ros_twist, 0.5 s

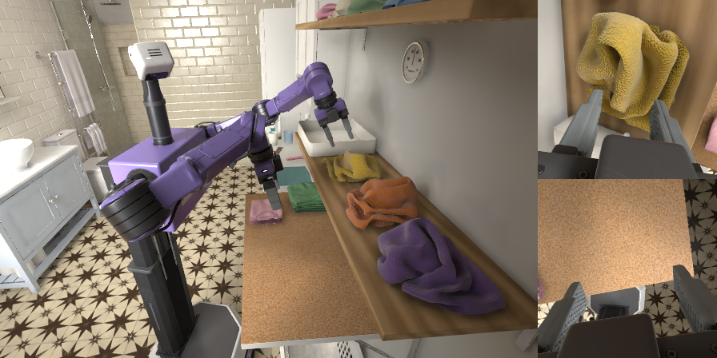R 449 -121 1231, 25 6 -97, 23 -97 0, 94. L 631 107 1327, 41 5 -91, -90 -16 -41, 52. Base. Camera 573 -786 1647, -18 86 -47, 98 19 -3

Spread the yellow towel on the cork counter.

right_twist: {linear: {x: 0.000, y: 0.000, z: 0.000}, angular: {x: 0.00, y: 0.00, z: 0.00}}
right_gripper: {position: 0.094}
left_twist: {linear: {x: 0.038, y: 0.001, z: -0.093}, angular: {x: 0.02, y: 0.05, z: 0.04}}
left_gripper: {position: 0.052}
cmd_vel: {linear: {x: 0.000, y: 0.000}, angular: {z: 0.000}}
